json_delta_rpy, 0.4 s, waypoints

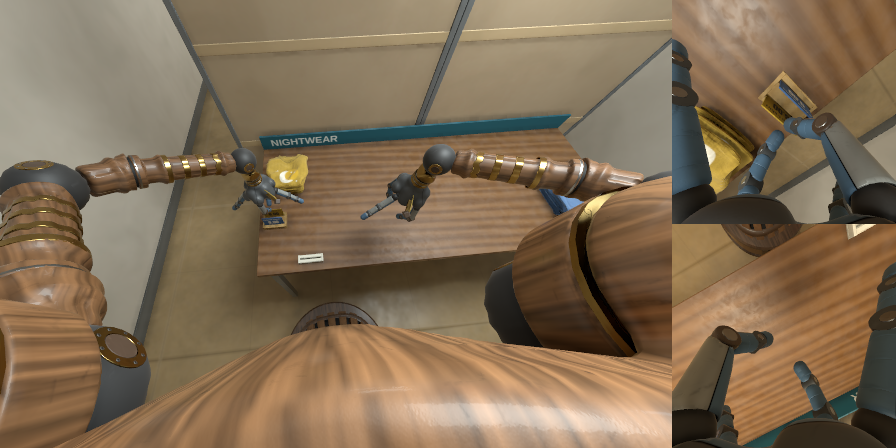R 501 -307 229, 9 17 -98, 96 25 13, 50, tips 0 -35 179, 146 0 158, 0 35 179, -146 0 158. L 651 197 127, -1 -3 -100, -100 6 1, 7, tips 0 13 177, 144 0 159, 0 -13 176, -143 0 161. Base. Camera 100 -12 970, 44 -7 -89, -16 -99 0

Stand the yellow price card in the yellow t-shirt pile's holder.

{"right": {"position": {"x": 0.0, "y": 0.2, "z": 0.0}, "thumb": {"thumb_x": 0.0, "thumb_y": -0.1, "thumb_z": 0.0}, "index": {"index_x": -0.1, "index_y": 0.0, "index_z": 0.1}, "middle": {"middle_x": 0.0, "middle_y": 0.1, "middle_z": 0.0}, "ring": {"ring_x": -0.3, "ring_y": 0.0, "ring_z": -0.2}}, "left": {"position": {"x": 8.3, "y": -2.8, "z": -16.0}, "rotation": {"roll": 1.3, "pitch": -0.2, "yaw": -0.1}, "grip": 0.08, "thumb": {"thumb_x": 0.0, "thumb_y": 4.1, "thumb_z": 1.8}, "index": {"index_x": 1.2, "index_y": 0.0, "index_z": -1.4}, "middle": {"middle_x": 0.0, "middle_y": -3.6, "middle_z": 3.0}, "ring": {"ring_x": -2.9, "ring_y": 0.0, "ring_z": -2.9}}, "base": {"forward": 0.0, "left": -0.1, "turn_left": 0.0}}
